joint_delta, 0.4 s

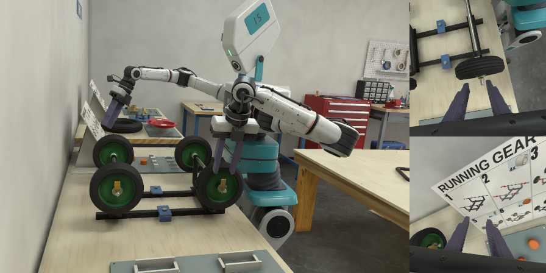R joints 107 39 -102 77 102 -64 -118, 646 -195 204, 39 26 -88, -35 -85 -40, 41. L joints 98 110 -74 121 117 -104 -69, 250 421 208, 5 -30 -95, -100 -5 -4, 41. Torso joints 349. Base. Camera 507 1423 533, -18 -96 -22, -98 17 8

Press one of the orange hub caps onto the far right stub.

R486672435747297622412500 L524393551497511516463500 B500500500
